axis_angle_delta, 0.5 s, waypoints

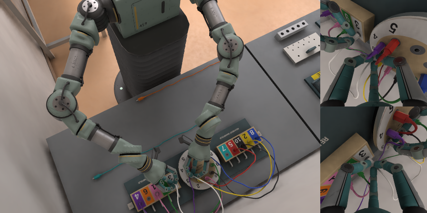R 712 -237 901, 65 39 -65, 55 34 76, 7, tips 0 -15 147, 9 4 144, -8 5 144. L 720 -146 902, 56 -50 -66, -48 45 -75, 7, tips 0 14 146, 8 -5 144, -9 -4 144. Base. Camera 716 -299 1868, -30 17 -94, 48 88 0

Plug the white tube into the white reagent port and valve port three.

right position: -0.6 -0.3 -2.3; rotation: -0.44 0.90 0.00 0.7; gripper: 0.0; thumb: 0.0 0.0 0.0; index: -1.2 -0.6 -0.7; middle: 1.2 -0.4 -0.7
left position: -0.5 0.4 -2.4; rotation: 0.70 0.70 -0.11 0.6; gripper: 0.0; thumb: 0.0 0.1 0.0; index: -1.2 0.6 -0.7; middle: 1.3 0.5 -0.8
base: 0.0 0.0 0.0
